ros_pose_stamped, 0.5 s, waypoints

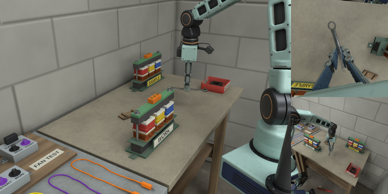R 467 -29 111, 1 -1 -100, -69 72 -2, 13. Base. Camera -319 717 530, 76 -51 -40, -56 -83 0
pose: {position: {x: 0.4674, y: -0.0286, z: 0.1112}, orientation: {x: -0.374, y: 0.927, z: -0.007, w: 0.005}}
gripper: {position: 0.0126}
base: {forward: 0.0000, left: 0.0000, turn_left: 0.000}

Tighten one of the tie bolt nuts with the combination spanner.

pose: {position: {x: 0.4525, y: 0.0511, z: 0.1699}, orientation: {x: -0.746, y: 0.666, z: -0.004, w: -0.001}}
gripper: {position: 0.0003}
base: {forward: -0.0001, left: 0.0000, turn_left: 0.000}
